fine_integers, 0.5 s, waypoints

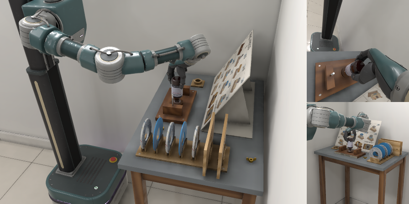R 558 14 901, -2 0 -100, -79 61 1, 39, tips 15 19 124, 24 73 126, 6 72 125, -10 43 56, -22 41 51. Base. Camera 842 -1023 1540, -29 77 -56, 95 32 -5
55768,1405,90086,13728,-28026,-84,3903,1548,1850,12432,2418,7257,12557,580,7249,12514,-1044,4276,5588,-2193,4146,5097,0,0,0

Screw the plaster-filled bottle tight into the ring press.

55769,1476,89138,13766,-28086,-41,2395,1862,5307,11369,2193,5539,12119,545,5598,11901,-1020,4222,5595,-2133,4100,5180,2,-11,0
